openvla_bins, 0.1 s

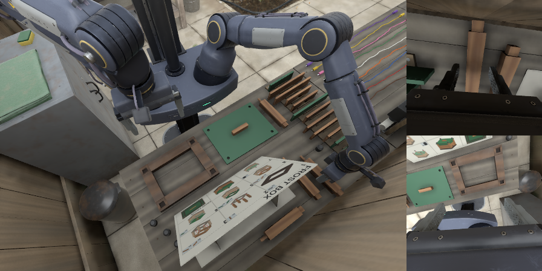R -112 -37 477, 9 46 88, -92 38 -11, 110. L 449 143 706, 8 46 88, -82 54 -20, 54. Base. Camera 777, -9 -46 -88

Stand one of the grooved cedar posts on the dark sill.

128 128 128 128 128 128 255 128 131 134 128 128 128 126 128 128 128
